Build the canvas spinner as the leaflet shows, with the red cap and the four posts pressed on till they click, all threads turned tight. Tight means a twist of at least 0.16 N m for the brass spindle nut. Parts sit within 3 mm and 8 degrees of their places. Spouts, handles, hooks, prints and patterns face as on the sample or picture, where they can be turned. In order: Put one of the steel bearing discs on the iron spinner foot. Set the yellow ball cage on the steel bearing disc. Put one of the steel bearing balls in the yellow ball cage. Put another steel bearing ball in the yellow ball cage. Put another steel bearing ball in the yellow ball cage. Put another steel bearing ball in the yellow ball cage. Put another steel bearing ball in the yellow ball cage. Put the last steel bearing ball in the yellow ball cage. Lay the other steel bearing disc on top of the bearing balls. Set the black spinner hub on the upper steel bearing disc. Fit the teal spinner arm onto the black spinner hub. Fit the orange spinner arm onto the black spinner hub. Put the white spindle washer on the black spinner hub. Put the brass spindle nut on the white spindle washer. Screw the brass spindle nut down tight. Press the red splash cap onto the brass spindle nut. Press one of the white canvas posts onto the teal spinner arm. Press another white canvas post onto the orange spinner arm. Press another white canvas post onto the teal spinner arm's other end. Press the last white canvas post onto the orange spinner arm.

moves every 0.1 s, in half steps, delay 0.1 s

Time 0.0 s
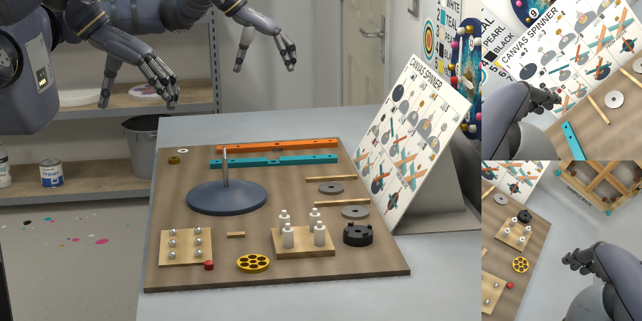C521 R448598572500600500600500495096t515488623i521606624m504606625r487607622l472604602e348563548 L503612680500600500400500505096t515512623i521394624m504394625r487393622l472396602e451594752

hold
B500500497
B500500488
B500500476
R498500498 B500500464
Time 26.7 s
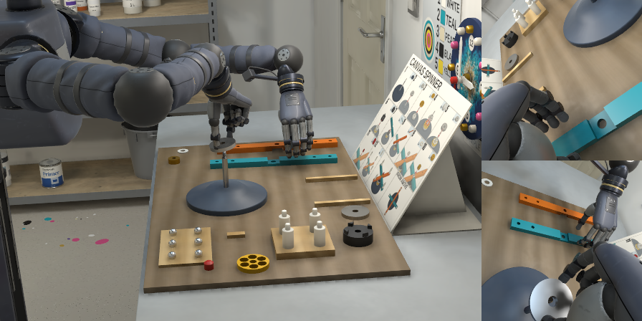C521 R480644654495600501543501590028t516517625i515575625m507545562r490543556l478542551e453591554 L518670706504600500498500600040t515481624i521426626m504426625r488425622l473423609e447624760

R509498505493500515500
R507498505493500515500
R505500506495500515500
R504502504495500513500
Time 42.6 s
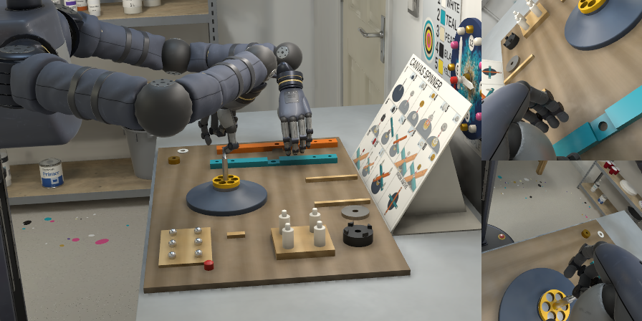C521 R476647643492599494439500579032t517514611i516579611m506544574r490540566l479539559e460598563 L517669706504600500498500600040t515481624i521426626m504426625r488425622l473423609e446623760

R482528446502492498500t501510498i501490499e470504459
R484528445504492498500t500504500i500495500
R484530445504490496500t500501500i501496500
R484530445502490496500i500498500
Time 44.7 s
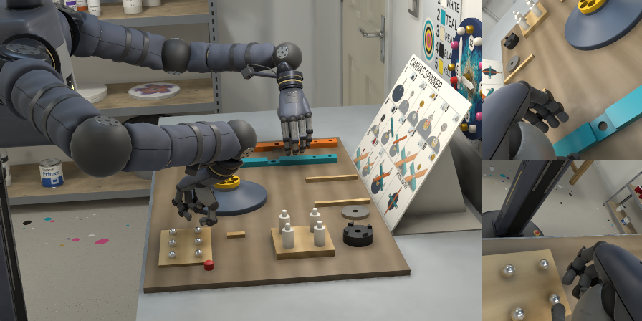C521 R466673609500600500424500565013t517527606i517567607m506544574r490540566l478539560e437606540 L517669706504600500498500600040t515481624i521426626m504426625r488425622l473423609e446623760

R505532506
R500524504
R500512500
hold
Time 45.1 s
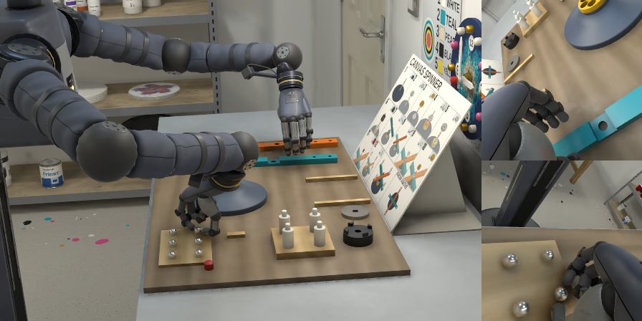C521 R467680610499600500424500565013t517527606i517567607m506544574r490540566l478539560e439609542 L517669706504600500498500600040t515481624i521426626m504426625r488425622l473423609e446623760

R500500500
Rt500504500i500496500
Rt500505500
Ri500496501
Ri500496500
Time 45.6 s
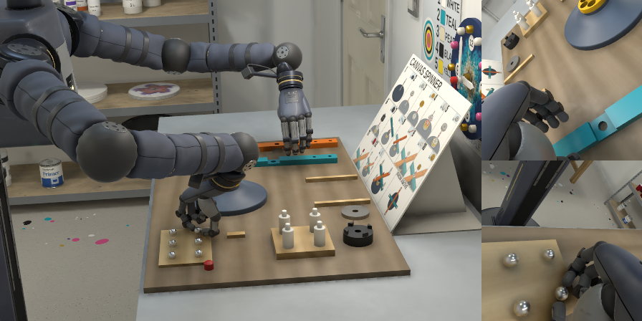C521 R467680610500600500424500565009t517530606i518564607m506544574r490540566l478539560e439609542 L517669706504600500498500600040t515481624i521426626m504426625r488425622l473423609e446623760

Ri500495500
Rt500502500i500495500
Rt500503500i500500501
Rt500500499i500499499l501500499
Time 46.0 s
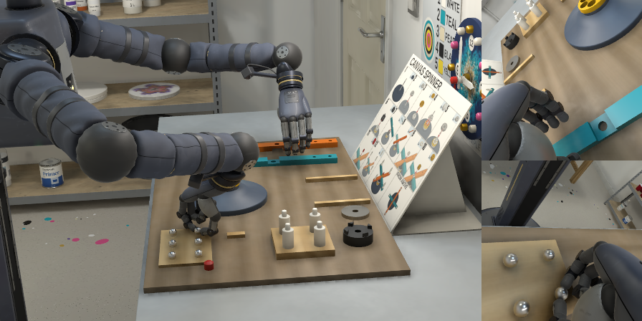C521 R467680610500600500424500565005t517532607i518560608m506544574r490540566l478539560e439609542 L517669706504600500498500600040t515481624i521426626m504426625r488425622l473423609e446623760

Rt501502498i501497498m500500497r500500498l501500498
Ri501496498r500500497l501500497
Ri501496499m500500497r500500497
Rt500503499i500496499m500500497r500500497l500500497
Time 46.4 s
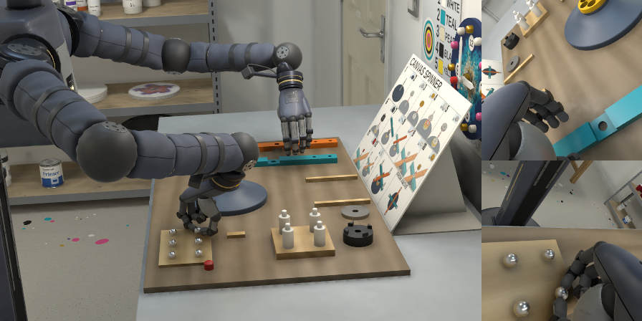C521 R467680610500600500424500565004t518533606i518560607m506544572r490540565l479539558e439609542 L517669706504600500498500600040t515481624i521426626m504426625r488425622l473423609e446623760

Rm500500497r500500497
Rm500500497r500500497l500500498
Rm500500497r500500497l500501498
Rm500500497r500501498l501501498
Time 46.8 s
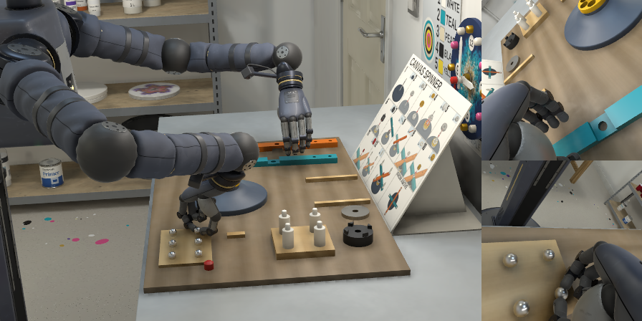C521 R467680610500600500424500565003t518533606i518560608m506544569r490540561l479539555e439609542 L517669706504600500498500600040t515481624i521426626m504426625r488425622l473423609e446623760

R500492498
R500480500m500501498r500501499l500501499
R503458508
R506440519498498500500
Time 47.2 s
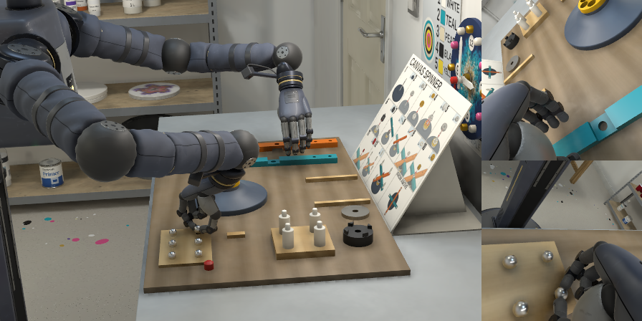C521 R467678610500600500424500565003t518533606i518560608m506544565r490541559l479541553e438608541 L517669706504600500498500600040t515481624i521426626m504426625r488425622l473423609e446623760

R513428545496494502500i501496498r499501499l500500499e539476528
R521426568494490505500
R527430582494490505500
R527434588494492505500
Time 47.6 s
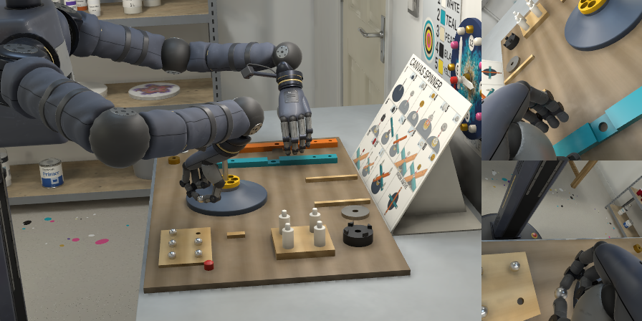C521 R470663619498600498421500562004t518533606i518560608m506545565r490542558l478541552e446604547 L517668706504600501498500600040t515481624i521426626m504426625r488425622l473423609e446623760

R527434588494492503500e567472580
R525434586496490502500
R525434586496490502500
R527438588494490505500
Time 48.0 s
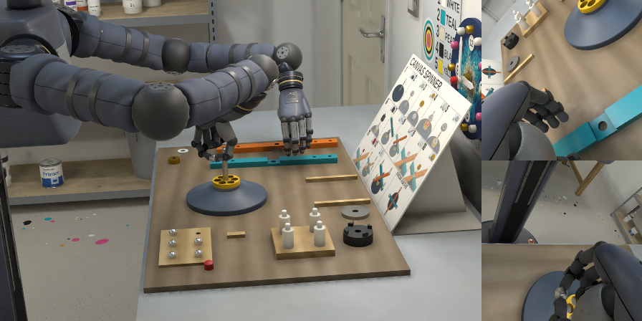C521 R476649638496600493417500556004t518533606i518560608m506545565r490542558l478541552e460599564 L517669706504600501498500600040t515481624i521426626m504426625r488425622l473423609e446623760

R527452590494490505500
R525478582494490503500e532480597
R516534553496490502500e517506567
R506584519496492502500e508538539
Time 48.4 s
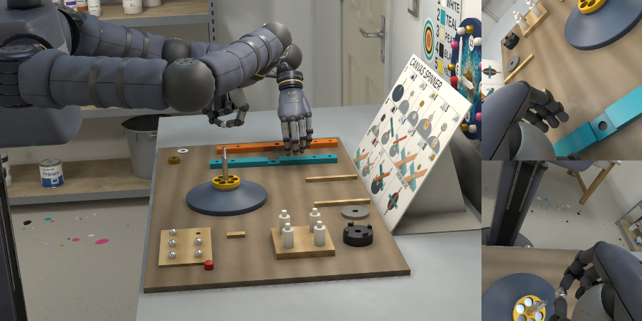C521 R481639656493599489413500550004t518533606i518560608m506545565r490542558l478541552e469594585 L517669706504600500498500600040t515481624i521426626m504426625r488425622l473423609e446623760

R500606502496492502500e503552526
R502602498496492502500e498548520
R500578500
R498552500
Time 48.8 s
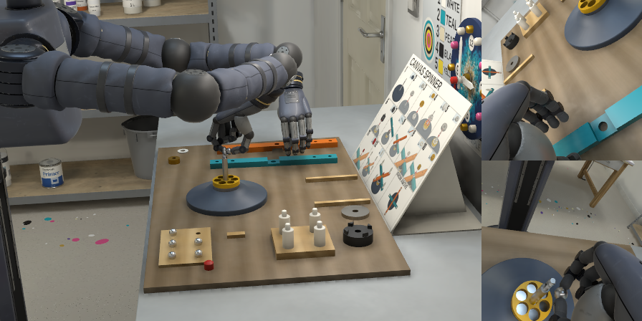C521 R482659659492599485410499544004t518533606i518560608m506545565r490542558l478541552e470603593 L517669706504600501498500600040t515481624i521426626m504426625r488425622l473423609e446623760

R498526500500500498500
hold
hold
hold
